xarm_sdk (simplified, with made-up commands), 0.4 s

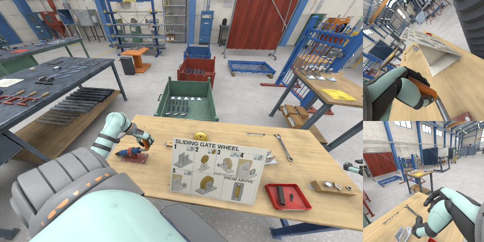R 519 -251 363, 50 60 -62, 77 -64 -1, 17, tips 14 19 91, 14 60 91, 5 36 62. L 256 443 161, -2 -4 -100, -65 76 -2, 17, tips 13 -23 104, 21 -52 105, 5 -54 104. Base. Head 37 43. Camera 59 51 713, 58 44 -68, 60 -80 0
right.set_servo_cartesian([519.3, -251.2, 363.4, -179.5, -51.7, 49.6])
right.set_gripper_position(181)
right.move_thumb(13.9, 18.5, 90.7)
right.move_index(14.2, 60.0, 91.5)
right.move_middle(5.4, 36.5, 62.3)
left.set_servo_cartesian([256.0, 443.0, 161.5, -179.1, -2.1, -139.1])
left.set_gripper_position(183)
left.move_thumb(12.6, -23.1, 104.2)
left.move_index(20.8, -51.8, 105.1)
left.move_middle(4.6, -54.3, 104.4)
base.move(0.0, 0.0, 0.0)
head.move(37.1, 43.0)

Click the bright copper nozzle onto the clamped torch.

right.set_servo_cartesian([519.0, -251.5, 363.4, -179.5, -51.7, 49.7])
right.set_gripper_position(183)
right.move_thumb(14.3, 17.9, 90.7)
right.move_index(14.2, 60.1, 91.5)
right.move_middle(5.4, 36.6, 61.6)
left.set_servo_cartesian([256.1, 443.7, 162.9, -179.3, -2.0, -139.1])
left.set_gripper_position(200)
left.move_thumb(12.6, -21.8, 104.3)
left.move_index(20.6, -53.3, 105.2)
left.move_middle(4.6, -55.5, 104.6)
base.move(0.0, 0.1, 0.0)
